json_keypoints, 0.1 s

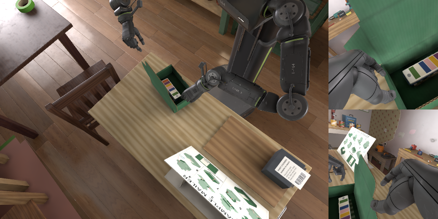R 505 -140 277, -21 49 -84, 67 70 24, 20, tips 13 17 104, 13 62 106, 5 36 62, -8 34 56, -18 33 50. L 435 107 109, 1 -30 -95, -100 1 -2, 19, tips 13 -17 105, 13 -62 105, 5 -37 62, -8 -34 55, -18 -33 50. Base. Camera 698 498 1071, -13 -37 -92, -83 55 -11
{"right": {"points": [531.1, -199.1, 378.8, 492.0, -154.1, 272.7, 518.8, -126.2, 282.2], "thumb": [12.9, 16.8, 104.4], "index": [12.6, 61.8, 105.6], "middle": [5.4, 36.5, 62.1], "ring": [-8.0, 33.8, 55.8], "little": [-17.9, 32.8, 50.0]}, "left": {"points": [433.6, 143.4, 223.6, 415.5, 107.2, 109.0, 454.6, 106.9, 109.6], "thumb": [12.8, -17.5, 104.6], "index": [12.8, -62.0, 105.3], "middle": [5.2, -36.6, 62.4], "ring": [-8.3, -34.1, 55.3], "little": [-18.2, -33.0, 50.0]}, "base": [0.0, 0.0, 0.000]}

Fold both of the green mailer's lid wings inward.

{"right": {"points": [539.5, -191.7, 379.1, 499.9, -137.6, 277.6, 529.2, -112.9, 287.0], "thumb": [13.0, 16.5, 104.4], "index": [12.7, 61.1, 105.0], "ring": [-8.0, 33.9, 55.9], "little": [-17.4, 32.9, 49.4]}, "left": {"points": [435.2, 145.1, 210.9, 420.0, 108.2, 96.7, 450.6, 108.0, 96.8], "thumb": [12.8, -19.5, 104.6], "index": [12.8, -59.0, 105.3], "middle": [5.2, -36.6, 63.4], "ring": [-8.3, -33.1, 55.3], "little": [-17.8, -32.9, 49.4]}, "base": [0.0, 0.1, 0.000]}
